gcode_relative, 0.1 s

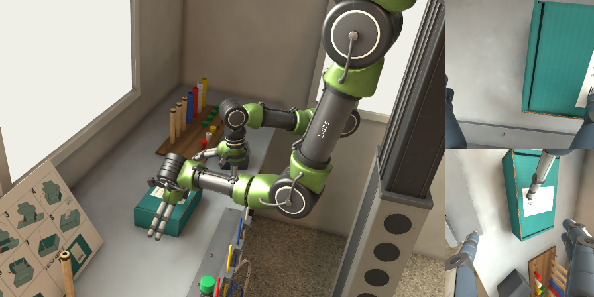R 405 -77 166, 50 -3 -87, 87 -1 50, 126, tips 0 -75 145, 12 74 146, -12 74 147. L 495 76 71, 18 7 -98, 0 -100 -7, 126, tips 0 105 125, 12 -102 128, -12 -101 130. Base. Camera 134 1006 920, 19 -84 -51, -96 -27 9

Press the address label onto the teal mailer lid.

T2 G91 G1 X-0.1 Y0.0 Z3.1
